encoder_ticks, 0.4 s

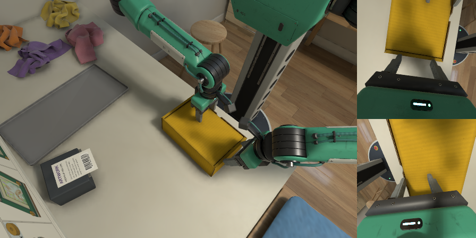R joints 79 12 -98 103 82 -82 3, 441 58 88, -10 1 -100, 100 -1 -10, 59. L joints 96 59 -123 116 99 -43 -45, 482 224 83, -1 -43 -90, -100 2 0, 79. Torso joints 669. Base. Camera 842 288 710, -42 -37 -83, -71 70 5
2945,2182,932,3220,2984,1120,2078,59,3136,2716,650,3364,3179,1554,1540,79,669,0,0,2048

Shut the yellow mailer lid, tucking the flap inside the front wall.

2952,2180,934,3217,3000,1114,2074,60,3145,2717,648,3369,3174,1546,1549,80,668,0,0,2048
